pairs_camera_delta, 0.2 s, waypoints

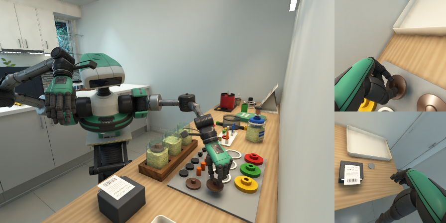R -342 12 598, 1 96 27, 29 26 -92, 96, tips 15 -12 123, 21 106 124, 4 106 125, -13 107 122, -28 104 102. L 180 255 635, 2 96 27, -42 -23 88, 6, tips 15 -31 124, 16 -60 125, 7 -44 68, -10 -41 60, -21 -40 54. Base. Camera 491, -1 -96 -27

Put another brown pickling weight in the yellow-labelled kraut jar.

R: position x=+0 y=+0 z=+0 | L: position x=-1 y=-8 z=-2 rotation rx=+0.0 ry=+0.4 rz=+0.1 grip=-6 thumb thumb_x=+1 thumb_y=-14 thumb_z=-4 index index_x=+2 index_y=+13 index_z=-4 middle middle_x=+0 middle_y=+0 middle_z=-3 ring ring_x=+0 ring_y=-1 ring_z=-2 little little_x=+0 little_y=+0 little_z=-1 | base forward=+0 left=+0 turn_left=+0.0
